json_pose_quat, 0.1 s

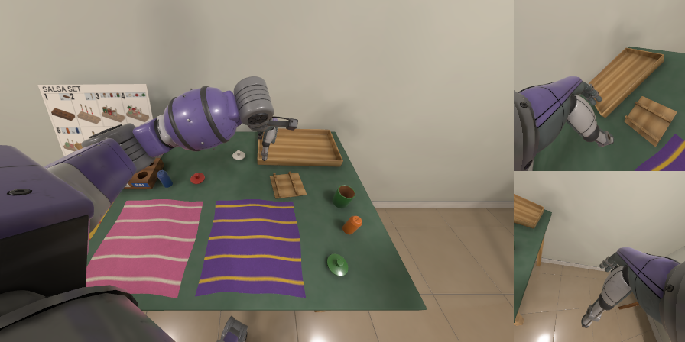R 458 -440 312, 0 0 -100, 100 0 0, 96, tips 15 -12 123, 21 106 124, 4 106 125, -13 107 122. L 523 203 184, 0 0 -100, -98 -22 0, 72, tips 15 -4 124, 23 -90 125, 7 -90 126, -10 -40 66. Base. Head 28 48. Camera 137 37 538, 59 31 -74, 47 -88 0
{"right": {"position": [0.458, -0.440, 0.312], "rotation": [0.000, -0.708, -0.707, 0.000], "gripper": 0.096, "thumb": [0.015, -0.012, 0.123], "index": [0.021, 0.106, 0.124], "middle": [0.004, 0.106, 0.125], "ring": [-0.013, 0.107, 0.122]}, "left": {"position": [0.523, 0.203, 0.184], "rotation": [0.001, -0.780, 0.625, 0.003], "gripper": 0.072, "thumb": [0.015, -0.004, 0.124], "index": [0.023, -0.090, 0.125], "middle": [0.007, -0.090, 0.126], "ring": [-0.010, -0.040, 0.066]}, "base": [0.000, 0.000, 0.000], "head": [0.490, 0.839]}

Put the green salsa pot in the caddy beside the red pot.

{"right": {"position": [0.458, -0.439, 0.313], "rotation": [0.000, -0.708, -0.707, -0.001]}, "left": {"position": [0.535, 0.152, 0.179], "rotation": [-0.002, -0.747, 0.665, -0.001], "thumb": [0.015, -0.003, 0.124]}}
